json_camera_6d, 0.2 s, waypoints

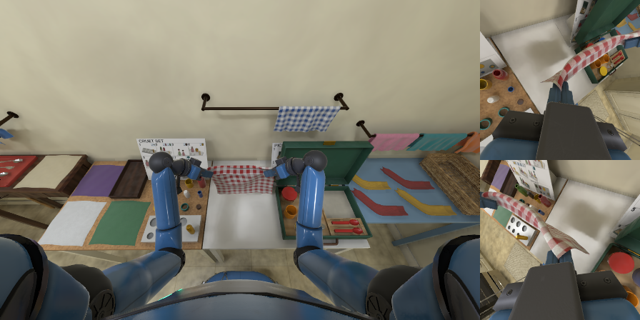R 125 59 714, -57 24 79, 71 -34 62, 6. L -138 62 714, 56 24 79, 72 33 -61, 5. Base. Head 0 50. Camera 961, 0 -62 -78
{"right": {"position": [0.125, 0.059, 0.714], "rotation": [-0.417, -0.909, -0.017, 0.711, -0.338, 0.617], "gripper": 0.006}, "left": {"position": [-0.138, 0.062, 0.714], "rotation": [0.407, -0.913, -0.016, 0.721, 0.332, -0.608], "gripper": 0.005}, "base": [0.000, 0.000, 0.000], "head": [0.002, 0.874]}

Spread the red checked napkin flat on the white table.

{"right": {"position": [0.125, 0.058, 0.714], "rotation": [-0.417, -0.909, -0.026, 0.711, -0.343, 0.614], "gripper": 0.000}, "left": {"position": [-0.138, 0.062, 0.714], "rotation": [0.407, -0.913, -0.016, 0.721, 0.332, -0.608], "gripper": 0.000}, "base": [0.000, 0.000, 0.000], "head": [-0.001, 0.874]}
